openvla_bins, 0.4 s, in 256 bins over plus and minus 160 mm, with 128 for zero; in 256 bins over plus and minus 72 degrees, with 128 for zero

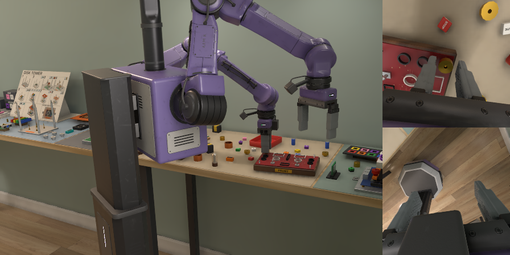R 354 7 1193, 5 96 28, 51 21 -83, 94. L 293 80 1653, 6 96 28, 36 -28 89, 35. Base. Camera 600, -5 -96 -28

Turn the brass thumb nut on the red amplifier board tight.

128 128 128 128 128 128 255 128 128 128 129 147 134 0 128 128 128
